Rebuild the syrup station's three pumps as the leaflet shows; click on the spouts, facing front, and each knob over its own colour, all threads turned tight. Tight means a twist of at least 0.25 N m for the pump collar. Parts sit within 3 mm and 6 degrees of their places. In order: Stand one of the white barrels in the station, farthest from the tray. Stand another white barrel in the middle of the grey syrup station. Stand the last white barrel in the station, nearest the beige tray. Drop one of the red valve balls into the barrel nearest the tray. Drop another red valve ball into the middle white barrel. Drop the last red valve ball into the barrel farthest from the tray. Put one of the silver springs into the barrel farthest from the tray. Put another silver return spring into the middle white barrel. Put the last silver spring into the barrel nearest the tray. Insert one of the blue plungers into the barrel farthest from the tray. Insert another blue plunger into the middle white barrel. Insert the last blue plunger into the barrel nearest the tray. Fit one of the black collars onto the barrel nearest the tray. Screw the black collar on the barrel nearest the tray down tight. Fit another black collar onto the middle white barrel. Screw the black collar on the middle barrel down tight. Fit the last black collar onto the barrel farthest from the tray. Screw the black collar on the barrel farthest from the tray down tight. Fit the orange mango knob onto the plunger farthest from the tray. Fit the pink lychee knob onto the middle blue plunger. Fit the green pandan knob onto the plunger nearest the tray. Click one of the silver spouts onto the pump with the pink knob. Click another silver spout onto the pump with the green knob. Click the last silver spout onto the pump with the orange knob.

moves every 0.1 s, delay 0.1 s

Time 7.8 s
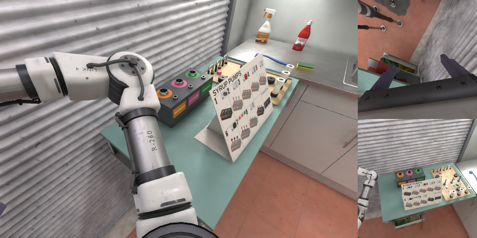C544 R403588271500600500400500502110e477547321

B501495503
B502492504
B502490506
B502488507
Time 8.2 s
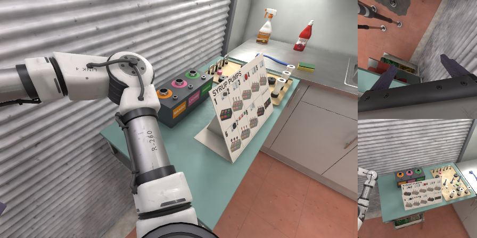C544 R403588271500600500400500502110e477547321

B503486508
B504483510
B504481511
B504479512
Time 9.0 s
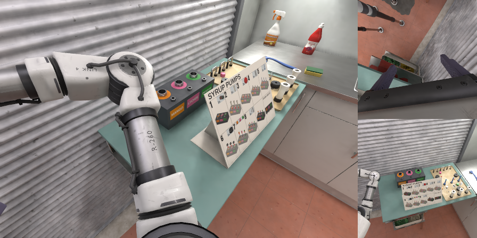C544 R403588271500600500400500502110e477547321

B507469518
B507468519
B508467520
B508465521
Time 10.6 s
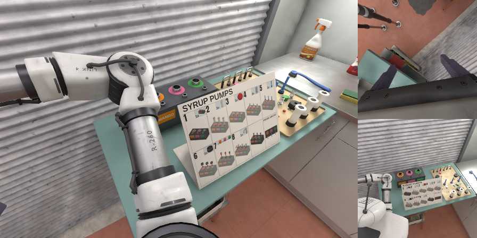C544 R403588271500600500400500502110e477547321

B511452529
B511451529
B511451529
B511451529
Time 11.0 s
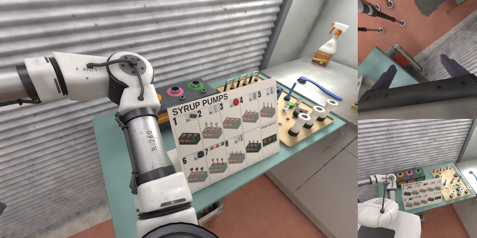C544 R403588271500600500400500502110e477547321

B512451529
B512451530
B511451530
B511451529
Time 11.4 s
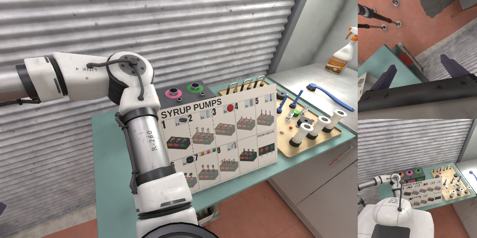C544 R403588271500600500400500502110e477547321

B511451528
B511452528
B511453528
B511454528
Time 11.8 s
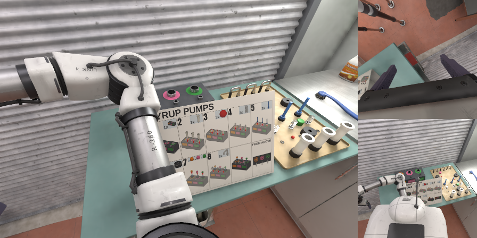C544 R403588271500600500400500502110e476547321

B510455527
B510455526
B510456526
B510457526
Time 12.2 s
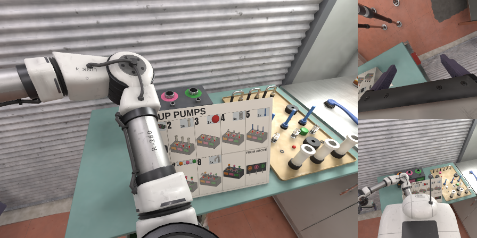C544 R403588271500600500400500502110e477547321

B509459525
B509460524
B509461523
B508463522
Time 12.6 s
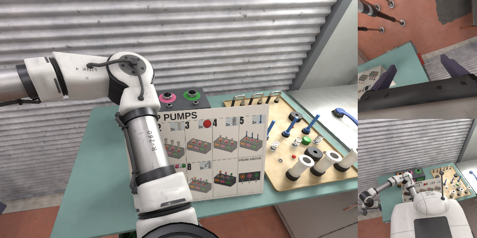C544 R403588271500600500400500502110e477547321

B508464521
B508466520
B507467520
B507469518
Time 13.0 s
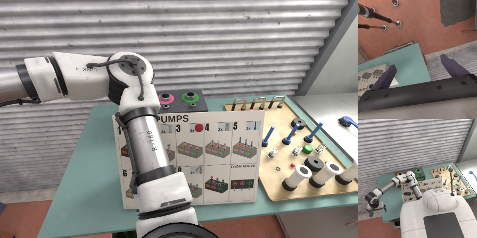C544 R403588271500600500400500502110e477547321

B506471517
B506473516
B505475515
B505477514
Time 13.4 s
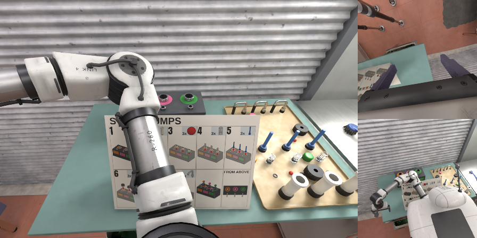C544 R403588271500600500400500502110e477547321

B505479513
B504480512
B504482510
B503485509
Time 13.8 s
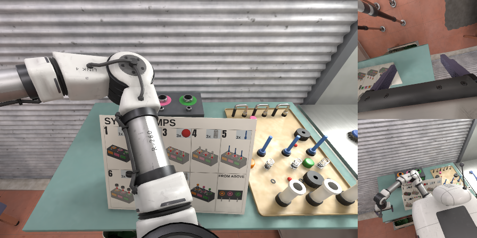C544 R403588271500600500400500502110e477547321

B503488507
B502490506
B502492505
B501494504
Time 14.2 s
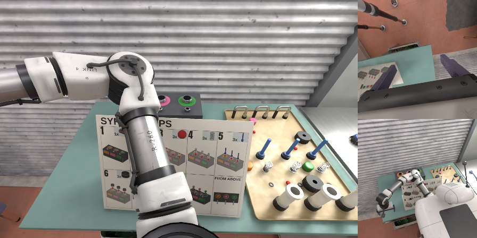C544 R403588271500600500400500502110e477547321

B501496502
hold
hold
hold
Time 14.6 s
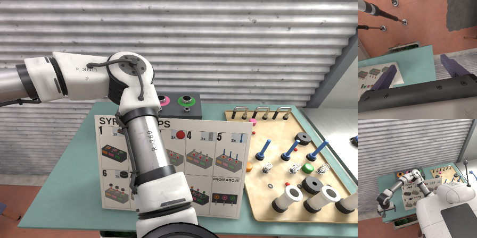C544 R403588271500600500400500502110e477547321

hold
R517500505500503500500
R535500510500506500500
R550499514500508500500
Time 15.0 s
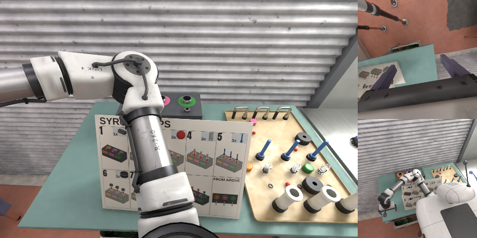C544 R407588272500600500400500505110e479547322

R555499514500509500460
R557499514500510500460
R558499514500510499460
R559499513500510499460
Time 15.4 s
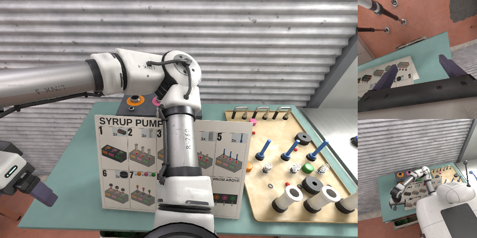C544 R429588278499600500402499518096e501548326

R559500512500510499469
R559499512500510499500e572501483
R559499511500510499500e575499474
R559499510500510499500e578497464
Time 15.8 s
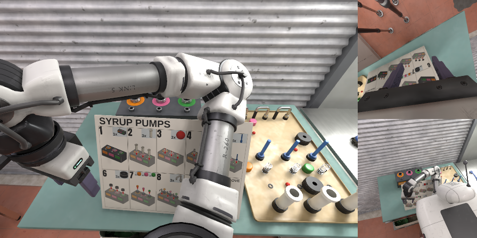C544 R453587283499600500405499532063e528551323

R559499509500510499500e577500455
R559499509500510499500e574502446
R559499508499510499500e571504436
R559499507499510499500e566501423
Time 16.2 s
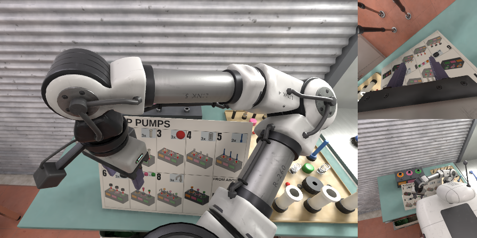C544 R477587287499600500411499545058e560551306

R560499507500510499500e556499413
R560499506500510499500e546501408
R559498505500510499500e534501406
R559498505500510499500e521499407
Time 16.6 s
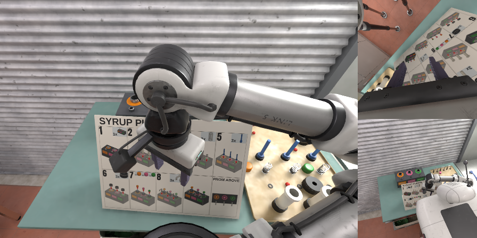C544 R501586290499600500418499557058e584553272

R559498504500510499500e509496410
R559498504500510499500e499493415
R560499503500509500500e490492424
R560499503500509500500e486492436
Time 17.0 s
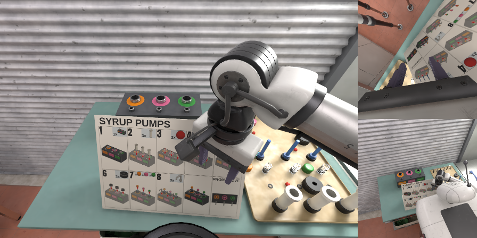C544 R525586292499600500427499568058e589552236

R560501502500510499500e487497449
R559506502500510499500e488500461
R558513501500510499500e492508471
R555521501500509499500e499520480
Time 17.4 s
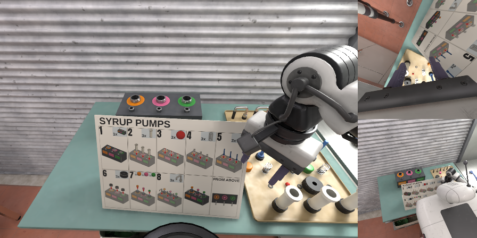C544 R550588292499600500437499577058e584552213

R552529500500508499500e507539490
R548536500500508499500e510551495
R544540500500507499500e508553498
R537537500500506499500e505549498
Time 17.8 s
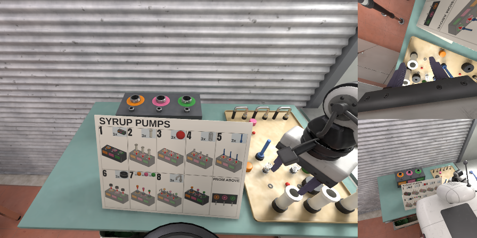C544 R570600292499600500446499584058e585565207

R529530500500505499500e502537499
R516518500
hold
R501500501
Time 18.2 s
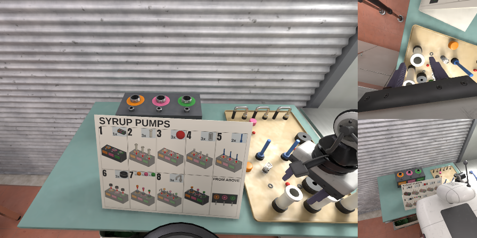C544 R580610292500600500451500587058e586580206

hold
hold
hold
R502509501e501515503
R503517501
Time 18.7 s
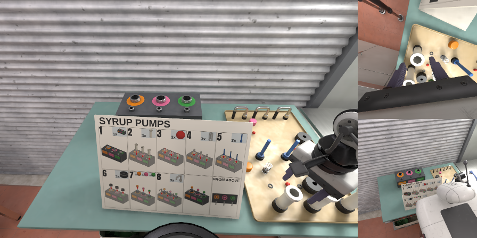C544 R580610292500600500451500587058e587580206

R503521501
R502517500500500500460e498519499
R501511500500500500460e499518501
R500505501500500500460
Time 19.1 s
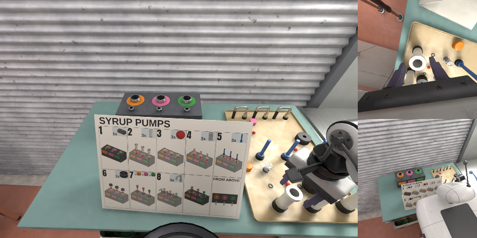C544 R581618292500600500451500587058e586588207

R500502500
R500500500500500500460
R500500500500500500460
hold
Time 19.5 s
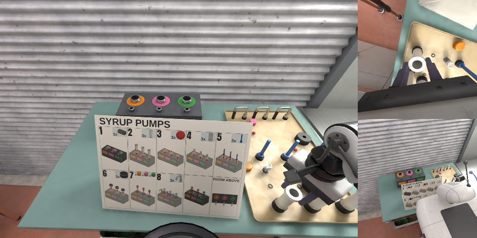C544 R581619292500600500451500587041e586591207

hold
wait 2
R500482500e502482499
R499465501e503459500
R495456510500501500500e502439504
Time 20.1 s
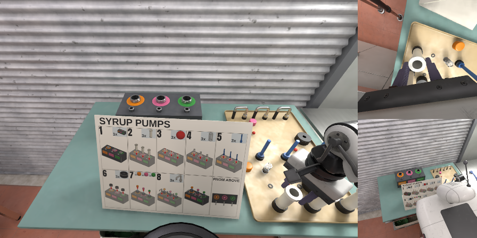C544 R581616292500600500451500587041e586588207

R491460522e499426512
R485472536500502500500e499431526
R480482547501503500500e502450541
R476488552501504500500e505469551
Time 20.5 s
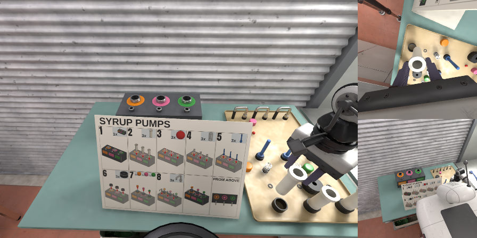C544 R578601300500600500452500588041e587561213

R474489552501504500500
R472489551501504500500
R470489550501504500500e501491557
R468489548500504500500e498494558
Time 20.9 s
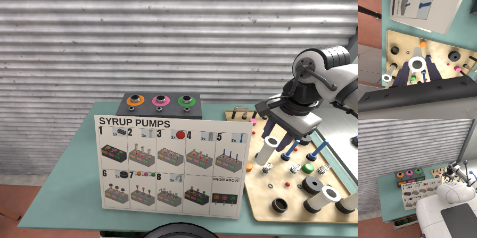C544 R567596321500600500458500591041e588550234

R467489547500503500500
R465489545501503500500
R462488544501504500500
R460488542501504500500
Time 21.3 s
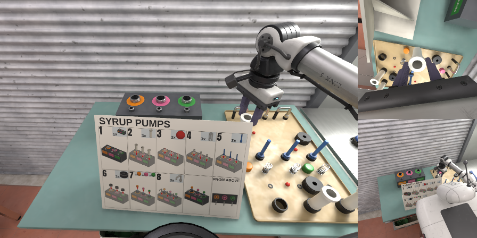C544 R554592341500600499462501593041e586547257

R459488540501504500500
R458488538501504501500
R456488536501504501500
R454489534500504500500e473498544
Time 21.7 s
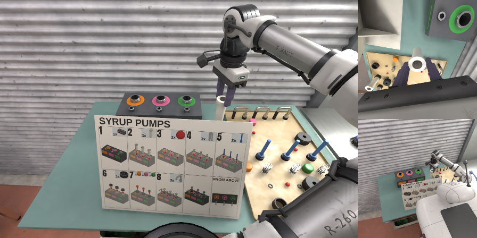C544 R537587357500600500468500595041e577542277

R452490532500504500500e471504546
R450493529500504500500e469504543
R449494528501504500500
R448496525501504500500
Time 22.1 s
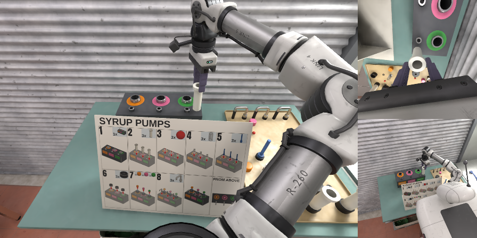C544 R517583370500600499474501596041e565543296

R446496523501504500500
R445498520501504500500
R444498518501504500500
R444498516500504500500
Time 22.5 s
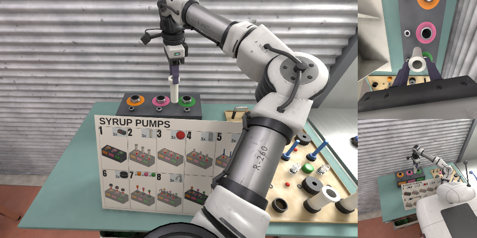C544 R495581380500600500479500598041e549541309

R444497514500504501500
R443498512500503501500
R444499510501503500500
R450499508501503500500
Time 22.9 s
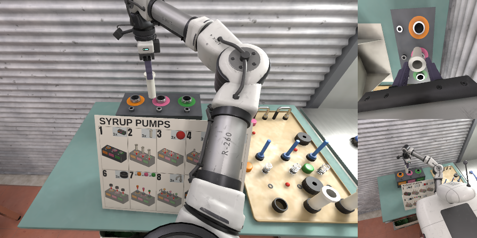C544 R472581386500600499485501599041e530542319

R461498505501503500500
R478499502
hold
hold
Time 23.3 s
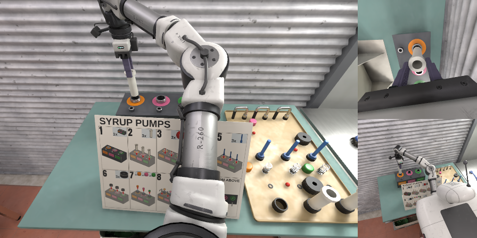C544 R456580388500600500488500599041e515543323

hold
hold
R500504500
R501508499
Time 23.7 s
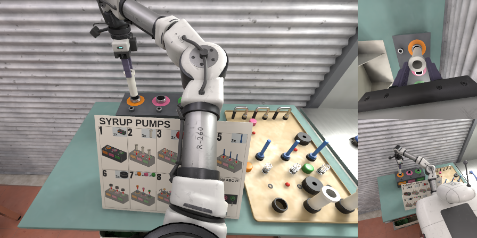C544 R456580388500600500488500599041e515543323

R501511499
R500510500
R500507500
hold
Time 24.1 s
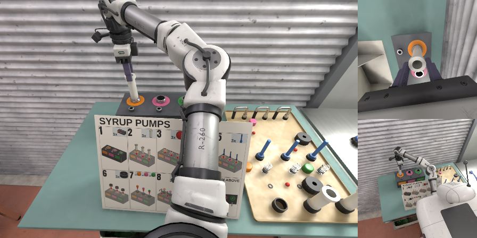C544 R456584388500600500488500599041e517544323

hold
hold
R500511500
R500523500
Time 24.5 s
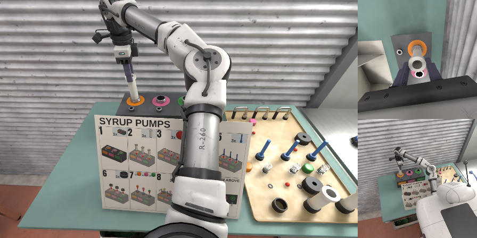C544 R456585388500600501488500599041e517544323

R500532500
R500533501
R500534500
R500532500
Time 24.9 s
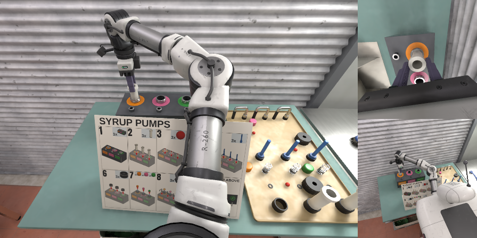C544 R456598388500600500488500599041e520549325

R500525500
R500517500500500500515
R500509500
hold
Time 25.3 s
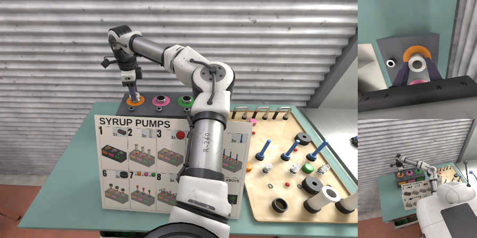C544 R456607388500600500488500599041e522554326

hold
hold
hold
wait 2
R506486498
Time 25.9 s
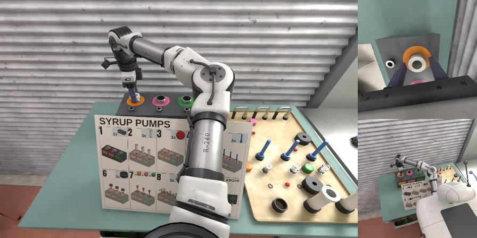C544 R456608388500600500488500599056e522554326

R515474496
R531475491
R546487487
R555495484
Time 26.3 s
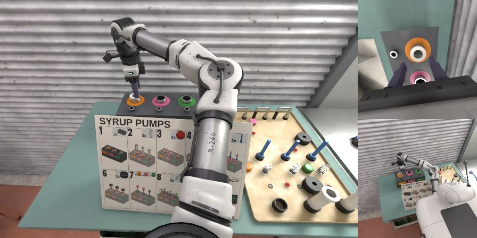C544 R462600386500600501488499599056e527550324

R553497483
R534498488
Re512512498
R501501500499500500503e504520505
